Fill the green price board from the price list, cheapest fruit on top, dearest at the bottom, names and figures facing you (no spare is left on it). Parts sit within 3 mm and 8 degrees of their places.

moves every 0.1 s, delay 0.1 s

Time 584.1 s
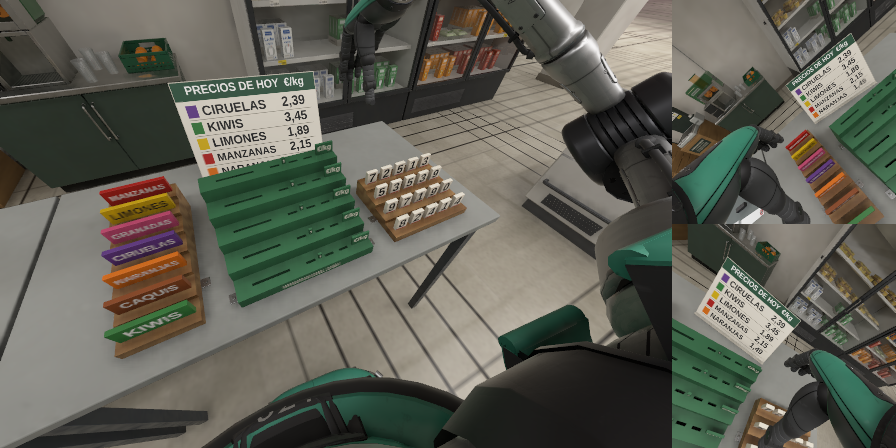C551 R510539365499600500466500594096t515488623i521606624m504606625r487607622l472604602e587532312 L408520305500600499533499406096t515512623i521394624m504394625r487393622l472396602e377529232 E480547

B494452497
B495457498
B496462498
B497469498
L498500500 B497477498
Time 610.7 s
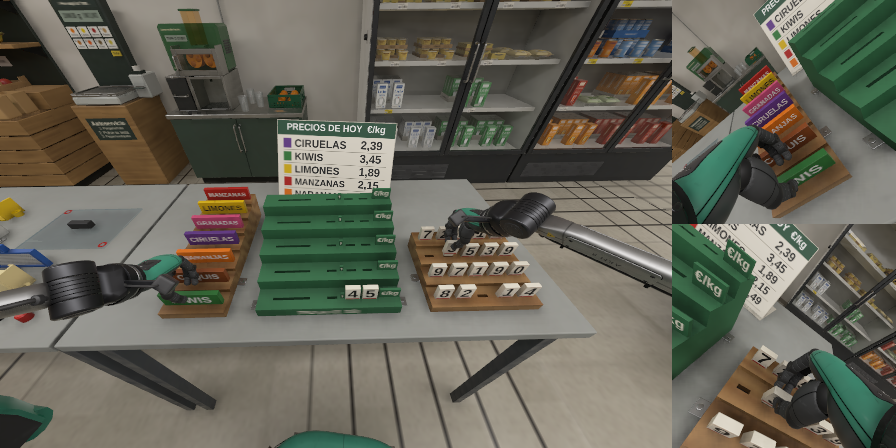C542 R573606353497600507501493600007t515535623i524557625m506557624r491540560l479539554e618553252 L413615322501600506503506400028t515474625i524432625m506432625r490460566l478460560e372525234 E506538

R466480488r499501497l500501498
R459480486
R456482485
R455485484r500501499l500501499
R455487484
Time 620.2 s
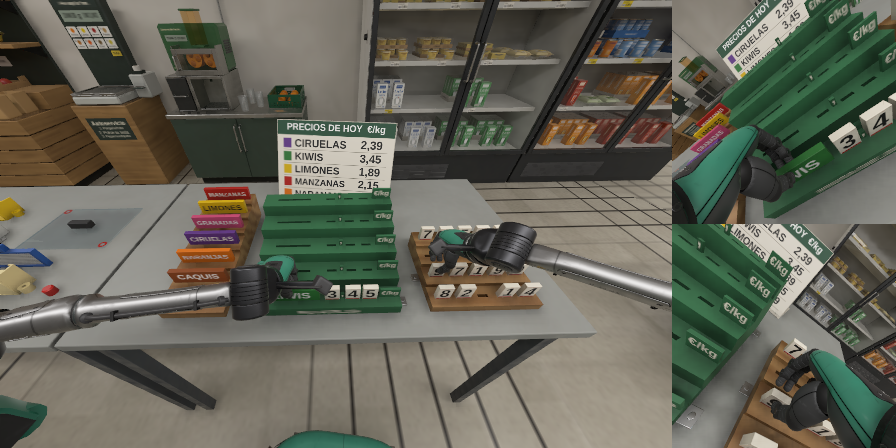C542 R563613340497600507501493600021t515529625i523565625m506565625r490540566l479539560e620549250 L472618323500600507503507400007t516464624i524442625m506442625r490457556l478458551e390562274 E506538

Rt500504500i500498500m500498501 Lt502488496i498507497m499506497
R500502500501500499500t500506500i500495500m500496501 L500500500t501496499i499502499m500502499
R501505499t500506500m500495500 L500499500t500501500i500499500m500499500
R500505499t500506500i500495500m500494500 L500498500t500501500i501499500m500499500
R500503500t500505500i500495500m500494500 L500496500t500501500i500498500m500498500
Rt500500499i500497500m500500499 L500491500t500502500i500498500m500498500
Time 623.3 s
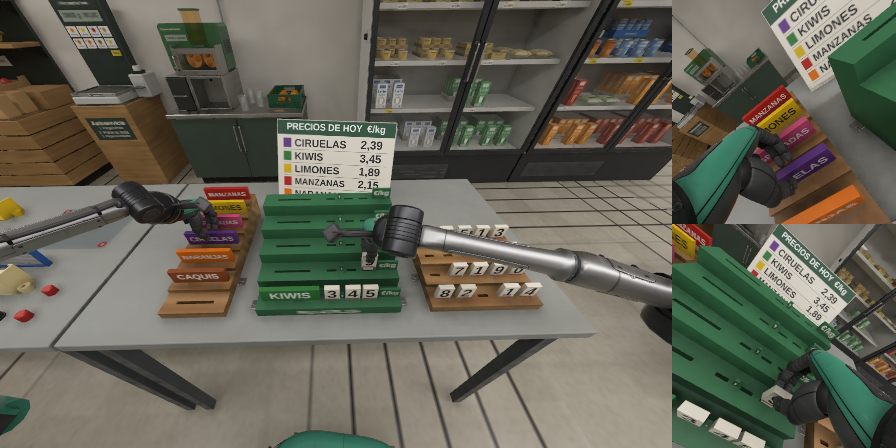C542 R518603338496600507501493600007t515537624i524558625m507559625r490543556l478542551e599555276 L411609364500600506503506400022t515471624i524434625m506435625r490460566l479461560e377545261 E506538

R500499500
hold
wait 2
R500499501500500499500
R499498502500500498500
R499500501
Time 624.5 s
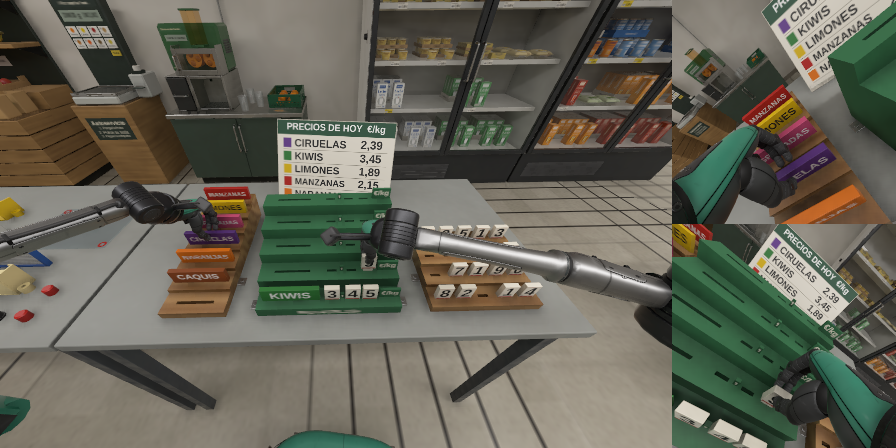C542 R518605339498600507501493600007t515537624i524558625m507559625r490543556l478542551e598555277 L411609364500600506503506400022t515471624i524434625m506435625r490460566l479461560e377545261 E506538

R500507499
R500506500
R500504500
hold
hold
R500500500t501508498i499496499m500496499
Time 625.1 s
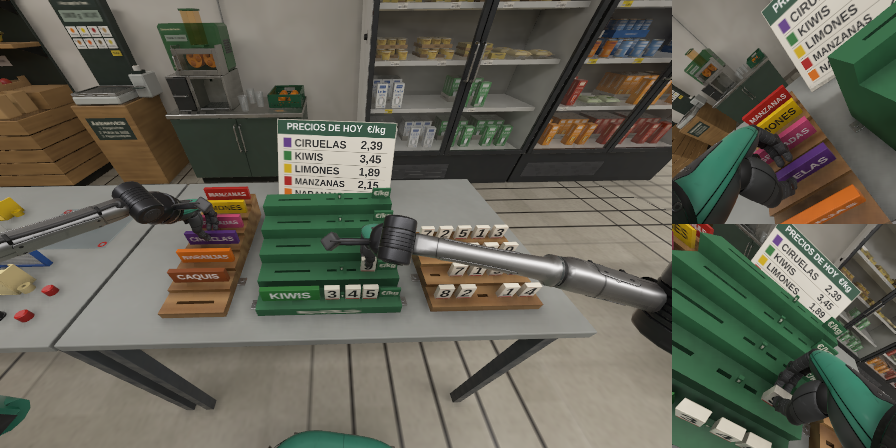C542 R518608339498600507501493600007t515536624i523558625m506558625r490543556l478542551e598556277 L411609364500600507503507400022t515471624i524434625m506435625r490460566l479461560e377545261 E506538

R500499500t500499500i500499500m500499500
R500498500i500501500m500501500
R500496500t500499500i500502500m500502500
R500491500t500499500i500503500m500503500
R501486500t500498500i500503500m500503500
R507481501t500494500i500504500m500504500r500498504l500499503
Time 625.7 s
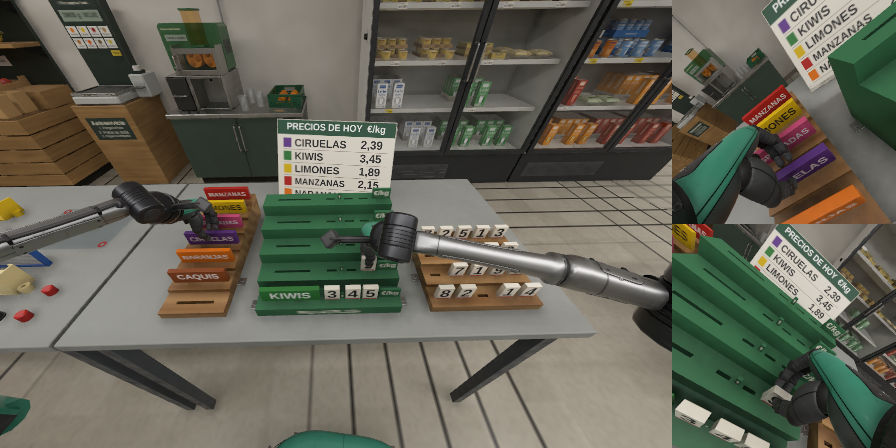C542 R518605338498600507501493600013t515534625i523561626m506562625r490543556l478542551e598555277 L411609364500600506503506400022t515471624i524434625m506435625r490460566l479461560e377545261 E506538

R516478503
R529481505r500498507l501498506
R540486506l500499503
R547490508r500500504l500500503
R549494508r500500502l500500502
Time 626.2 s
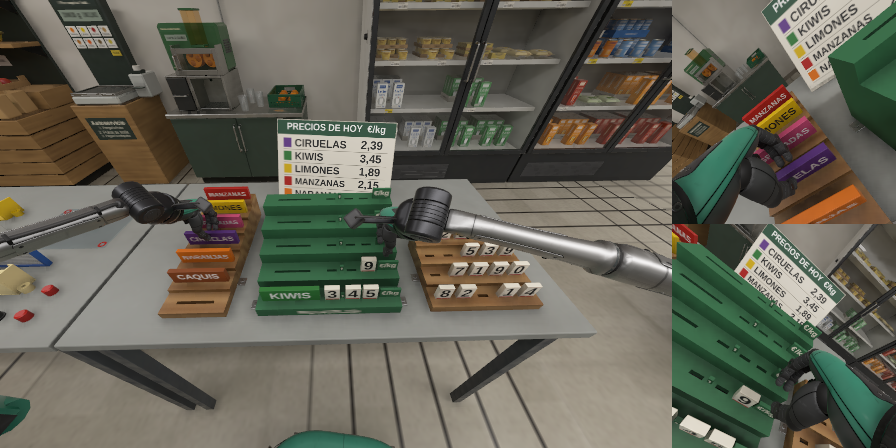C542 R532595341498600507501493600021t515528625i523565626m506565625r490540563l478540557e609549268 L411610364500600506503506400022t515471624i524434625m506435625r490460566l479461560e377545261 E506538

R549497508r500500502
R549498508
R549500508500500501500l501500501
R549502509
R549504509
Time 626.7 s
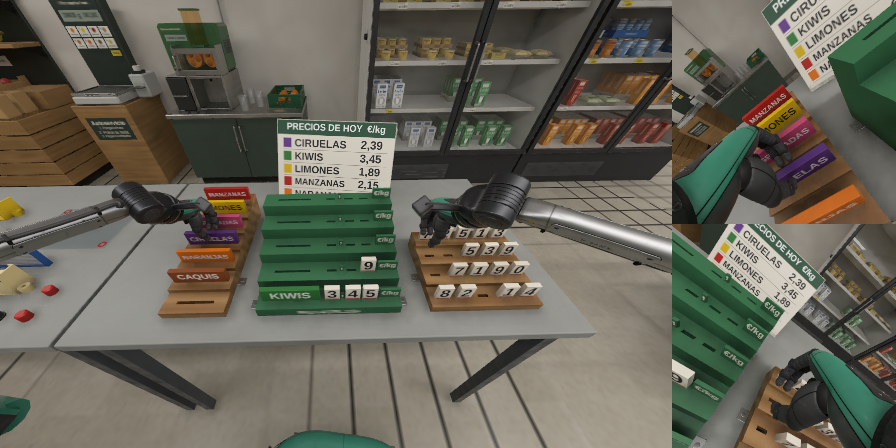C542 R559594345497600507501493600022t515528625i523565626m506565625r490540565l479540559e619545254 L411609364500600506503506400022t515471624i524434625m506435625r490460566l479461560e377545261 E506538

R549505508l500499501
R548506508
R548508508
R546511507
R543514507
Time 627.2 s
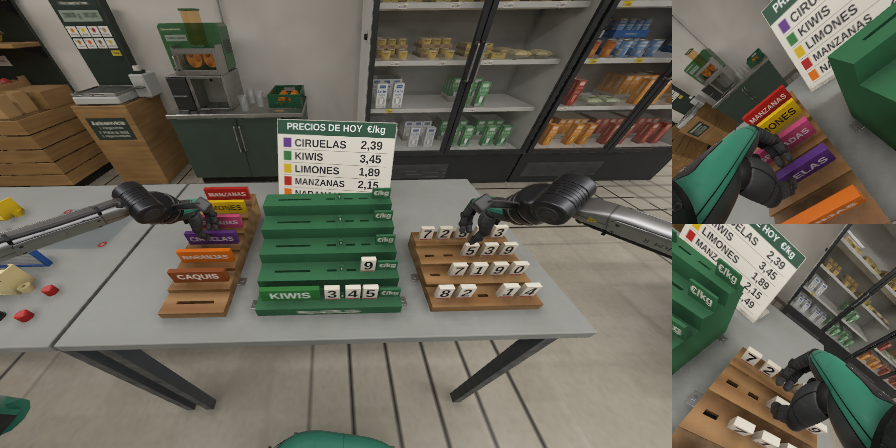C542 R586598350497600507501493600022t515528625i523565626m506565625r490540566l479539560e623544245 L411609364500600506503506400022t515471624i524434625m506435625r490460566l479461560e377545261 E506538

R537515506
R530517505
R520518503
R512518502e499501502
R506516501
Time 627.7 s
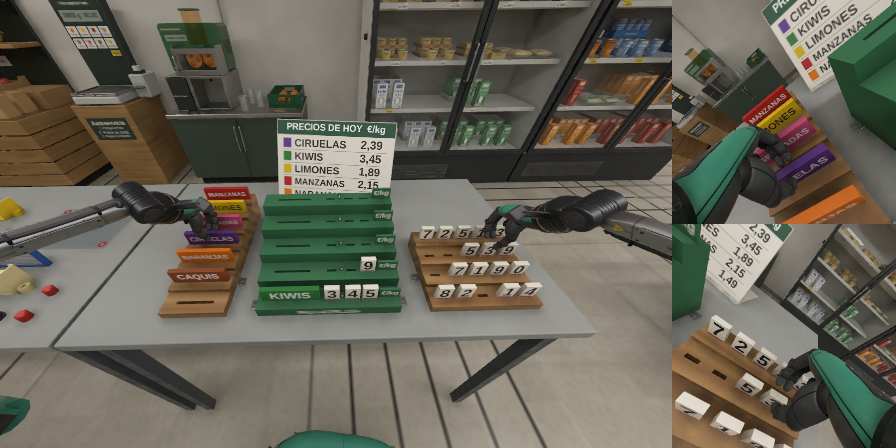C542 R601607353497600507501493600022t515528625i523565626m506565625r490540566l479539560e623545245 L411609364500600506503506400022t515471624i524434625m506435625r490460566l479461560e377545261 E506538

R501511500
R499507499
hold
hold
hold
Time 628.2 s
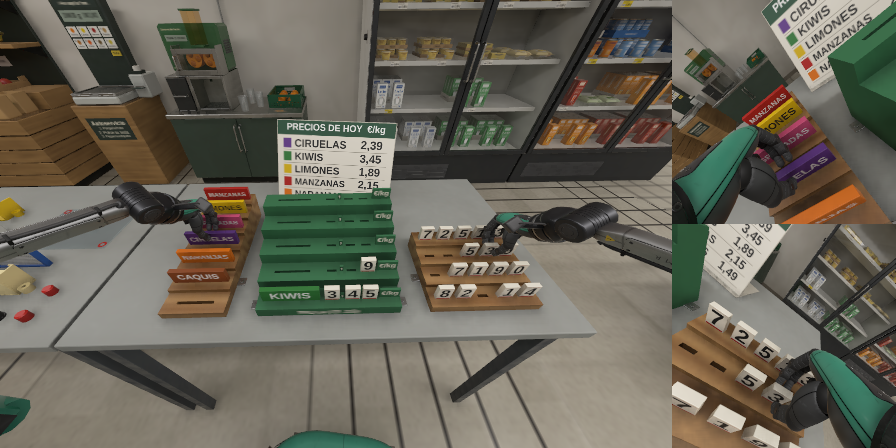C542 R602612353497600507501493600022t515528625i523565626m506565625r490540566l479539560e623546245 L411610364500600506503506400022t515471624i524434625m506435625r490460566l479461560e377545261 E506538

R500494500
R500489501
R500491503
R499497504
R499503503
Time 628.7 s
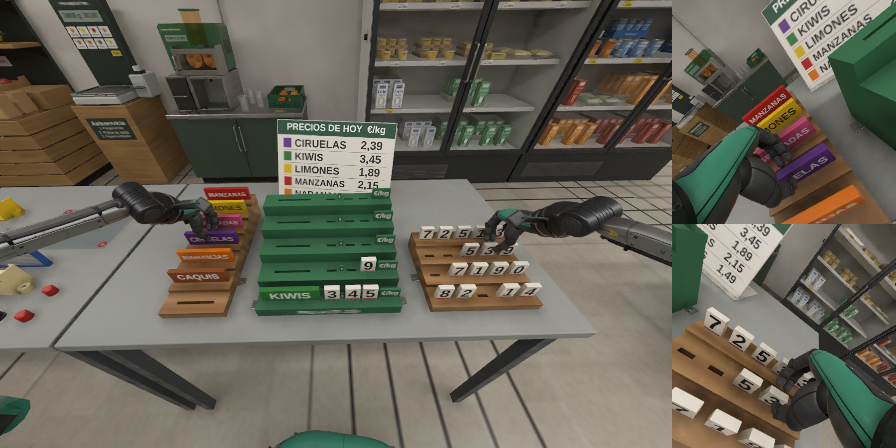C542 R602609354497600507501493600022t515528625i523565626m506565625r490540566l479539560e623545246 L411610364500600507503507400022t515471624i524434625m506435625r490460566l479461560e377545261 E506538

R499505501501501501500
R499504500
R500501500500500500500
hold
hold
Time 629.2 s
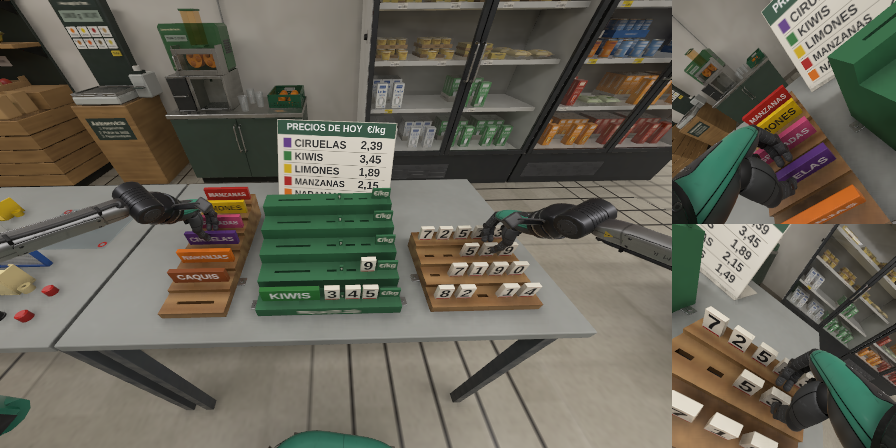C542 R602610355497600508502492600022t515528625i523565626m506565625r490540566l479539560e623546246 L411610364500600506503506400022t515471624i524434625m506435625r490460566l479461560e377545261 E506538

R499502499t500504500i500497500m500497500
R499504499500499500500t500506500i500495500m500495500
R500504499t500506500i500494500m500495500
R500502500t500506500i500494500m500495500
R500501500t500505500i500494500m500495500
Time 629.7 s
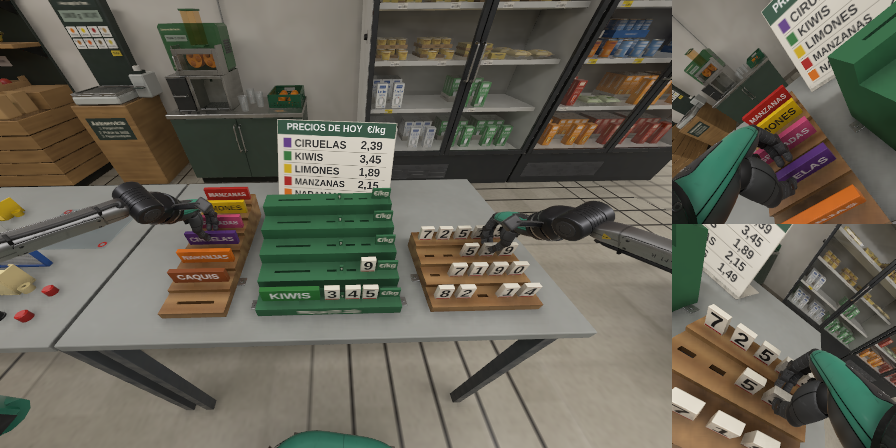C542 R602612354497600508501492600010t515534625i524559626m506560626r490540566l479539560e622546246 L411610364500600506503506400022t515471624i524434625m506435625r490460566l479461560e377545261 E506538

Rt500502499i500498499m500499499
Rt501508497i499497498m500497498r500500499l500501499
Rt501515495i499494498m499495497r500500497l501500497
Rt502517494i499492497m499493497l501500497
Rr500500497l501500497
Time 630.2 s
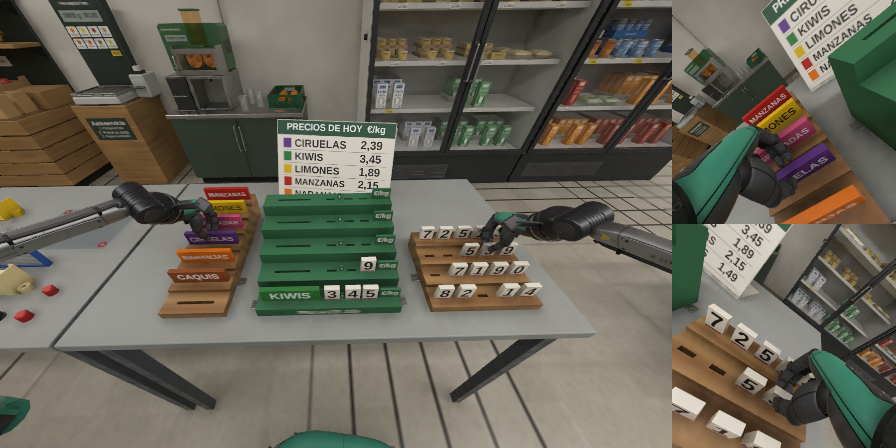C542 R602612354497600508501492600007t515536624i524558626m506559625r490540563l479539557e622546246 L411610364500600506503506400022t515471624i524434625m506435625r490460566l479461560e377545261 E506538

R500498500i498491497m500492497r500500497l501500497
R500495500
R500488500r499500497l500500498
R500481500
R500472500r500501497l500501498
